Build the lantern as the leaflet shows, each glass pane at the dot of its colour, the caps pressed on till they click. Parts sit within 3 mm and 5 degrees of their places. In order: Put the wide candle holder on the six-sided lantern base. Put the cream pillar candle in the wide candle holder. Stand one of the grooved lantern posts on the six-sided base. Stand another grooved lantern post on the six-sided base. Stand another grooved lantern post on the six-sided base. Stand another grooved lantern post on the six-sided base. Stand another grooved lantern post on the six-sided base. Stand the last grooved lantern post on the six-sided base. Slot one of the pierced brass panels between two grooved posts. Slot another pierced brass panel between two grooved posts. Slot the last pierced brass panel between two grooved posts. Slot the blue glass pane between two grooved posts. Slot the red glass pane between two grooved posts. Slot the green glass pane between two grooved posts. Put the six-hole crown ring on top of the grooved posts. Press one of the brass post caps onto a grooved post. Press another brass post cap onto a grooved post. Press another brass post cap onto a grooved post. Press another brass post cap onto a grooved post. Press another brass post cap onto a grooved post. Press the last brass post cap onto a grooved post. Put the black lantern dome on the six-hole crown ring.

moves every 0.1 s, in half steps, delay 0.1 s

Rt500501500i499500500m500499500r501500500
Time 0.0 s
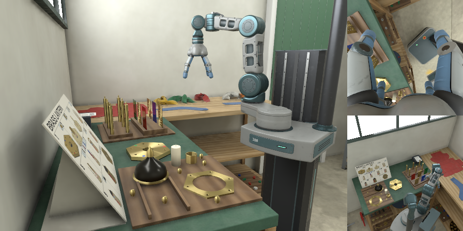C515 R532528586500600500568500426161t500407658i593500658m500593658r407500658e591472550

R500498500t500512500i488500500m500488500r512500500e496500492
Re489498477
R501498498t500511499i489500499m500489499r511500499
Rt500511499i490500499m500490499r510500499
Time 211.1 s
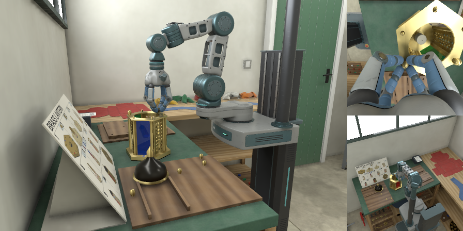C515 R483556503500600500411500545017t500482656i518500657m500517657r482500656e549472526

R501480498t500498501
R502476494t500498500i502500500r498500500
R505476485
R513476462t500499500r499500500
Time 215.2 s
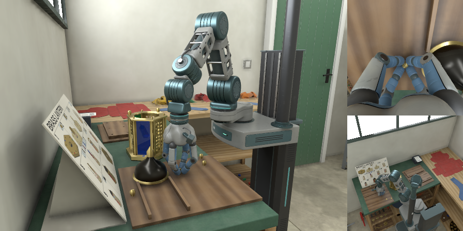C515 R504595439500600500411500546010t500485656i515500657m500514657r485500657e534479481

Ri479500487
hold
hold
R500488500
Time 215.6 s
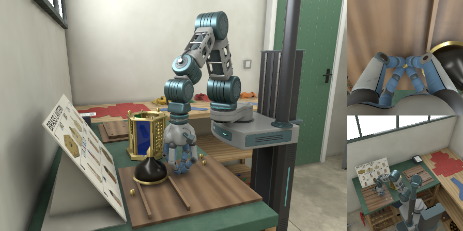C515 R504594439500600500411500546009t500486655i514500656m500514657r486500656e534479481

R499472502
R495446509
R490426518
R481412531
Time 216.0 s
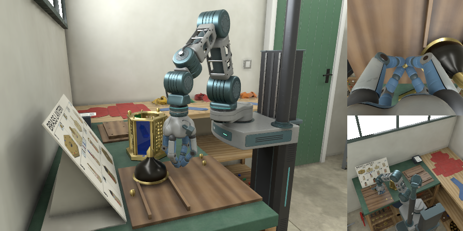C515 R503584441500600499411500546009t500486655i514500656m500514657r486500656e538475487

R476408545
R470412555
R466418562
R460424567503498499500
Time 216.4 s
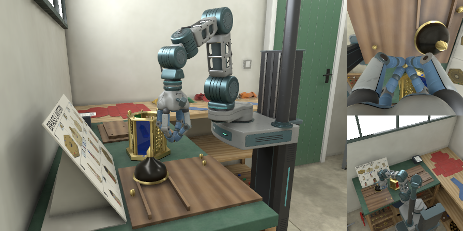C515 R498567450500600499411500546009t500486655i514500656m500514657r486500656e541473497

R459428570
R457434576
R453442581
R449456586
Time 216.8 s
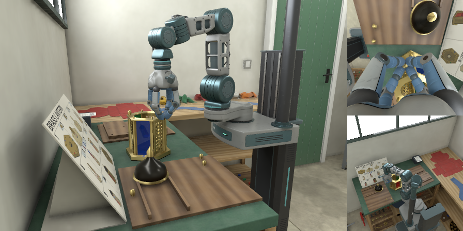C515 R489553465500600499411500545009t500486655i514500656m500514657r486500656e544471509

R448472590
R446486594
R446496594
R445506593
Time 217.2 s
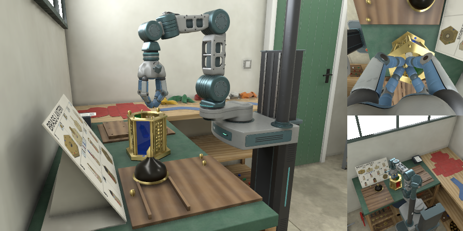C515 R477547487500600500411500545009t500486655i514500656m500514657r486500656e541471518

R446512589500502500500
R454516577
R466518562
R479516537
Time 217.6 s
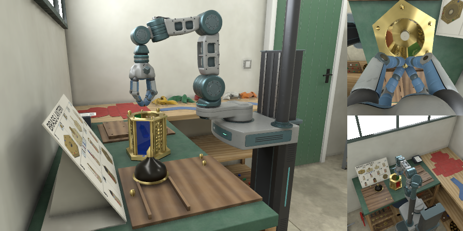C515 R468550502501600499411501545009t500486655i514500656m500514657r486500656e536471522

R490514516
R499508504t500510495r521500487
hold
hold
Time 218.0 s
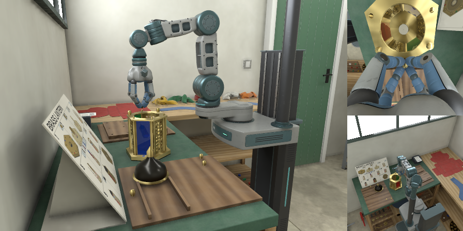C515 R466552506500600500411500545009t500486655i514500656m500514657r486500656e534471523

hold
R501502498
R501504498
R501506498501502503500
R502508501
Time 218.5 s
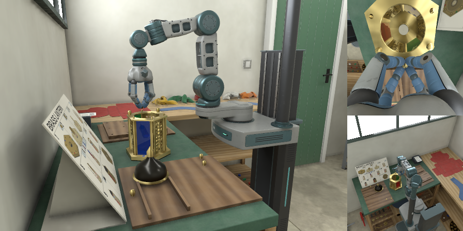C515 R466553505500600500411500545009t500486655i514500656m500514657r486500656e534471523

R502510501500500500500
R500512500
R499512502
R500512500
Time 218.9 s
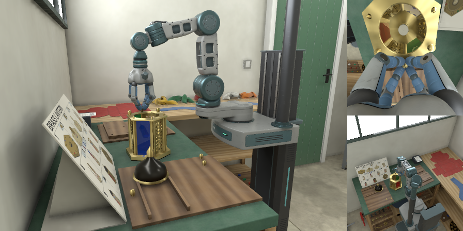C515 R466555505500600500411500546009t500486655i514500656m500514657r486500656e534471522

R500510500
R500512500
R500518500
R500522500
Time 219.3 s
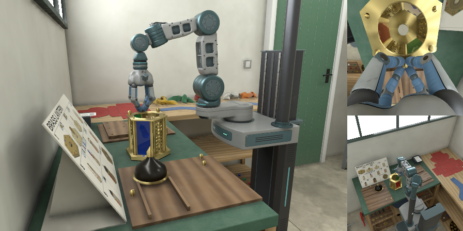C515 R466556505499600500411499546009t500486655i514500656m500514656r486500656e533471522

Rt500512494r520500488
R500500500
hold
R498502499500500500500
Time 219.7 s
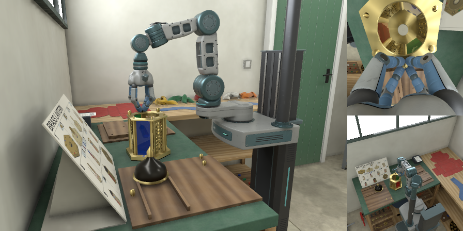C515 R466556505499600500411499546009t500486655i514500656m500514657r486500656e533471522

R500502500
hold
hold
R500500500
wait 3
Rt500507496i487500493m500487493r513500493
Rt500501499i498500499m500498499r502500499
Rt500498500i502500500m500502500r498500500
Rt500497500i503500500m500503500r497500500
hold
